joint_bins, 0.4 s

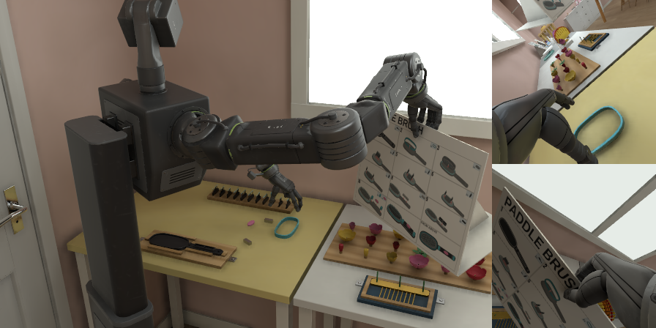R joints 121 71 -105 93 86 -69 23, 558 -402 1283, 0 0 -100, 100 0 0, 0, tips 13 31 104, 18 42 106, 4 41 102, -10 37 101, -23 41 92. L joints 32 25 -45 77 58 -55 -33, 537 88 886, 0 0 -100, -51 86 0, 81, tips 13 11 103, 20 -89 104, 5 -90 105, -9 -34 56, -18 -33 50. Torso joints 870. Base. Camera -508 -1165 1758, 53 75 -40, 80 -59 -4

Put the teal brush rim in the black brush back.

128 128 128 128 128 128 128 0 128 128 128 128 128 128 128 128 128 128 128 128 128 128 128 126 124 127 116 130 135 119 236 128 120 130 128 134 130 128 132 129 128 128 126 127 128 127 128 128 128 128
